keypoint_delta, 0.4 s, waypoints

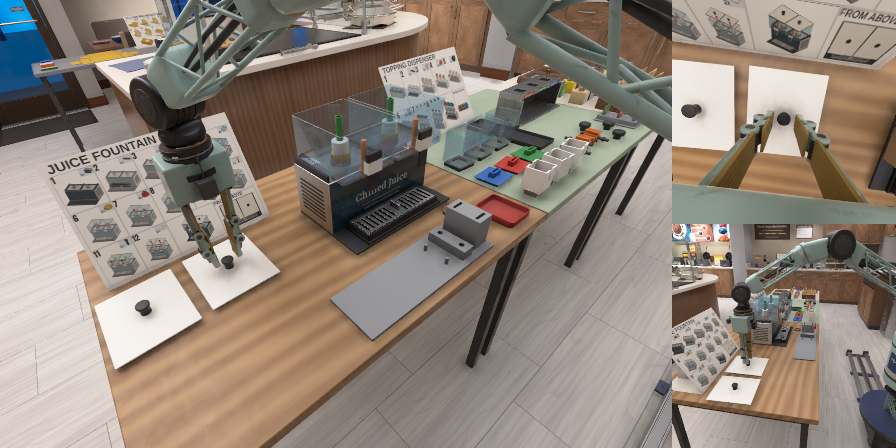R -284 496 570, 1 100 0, 79 0 62, 42. Base. Camera 558, -4 61 79, 100 6 0

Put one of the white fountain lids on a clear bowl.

R501521500497499500497501500
